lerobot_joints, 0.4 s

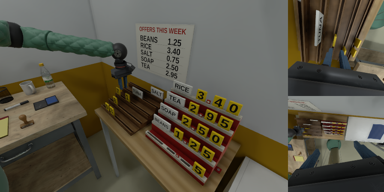R joints 136 49 -108 108 -57 98 -123, 654 -228 678, 0 0 -100, 0 -100 0, 110. L joints 73 49 -91 106 74 -80 -49, 732 222 110, 0 0 -100, -95 30 0, 22. Torso joints 891. Camera 199 -256 474, 72 45 -53, 51 -86 -3
{"right_j1.pos": 136.1, "right_j2.pos": 48.6, "right_j3.pos": -108.0, "right_j4.pos": 108.3, "right_j5.pos": -56.9, "right_j6.pos": 97.5, "right_j7.pos": -122.9, "right_grip.pos": 100, "left_j1.pos": 72.6, "left_j2.pos": 48.6, "left_j3.pos": -90.8, "left_j4.pos": 106.2, "left_j5.pos": 74.5, "left_j6.pos": -79.7, "left_j7.pos": -48.5, "left_grip.pos": 20, "t1.pos": 890.7}

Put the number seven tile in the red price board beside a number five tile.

{"right_j1.pos": 136.1, "right_j2.pos": 48.6, "right_j3.pos": -108.0, "right_j4.pos": 108.2, "right_j5.pos": -56.9, "right_j6.pos": 97.6, "right_j7.pos": -123.0, "right_grip.pos": 100, "left_j1.pos": 71.9, "left_j2.pos": 52.1, "left_j3.pos": -90.3, "left_j4.pos": 100.4, "left_j5.pos": 75.7, "left_j6.pos": -77.4, "left_j7.pos": -57.7, "left_grip.pos": 20, "t1.pos": 889.6}
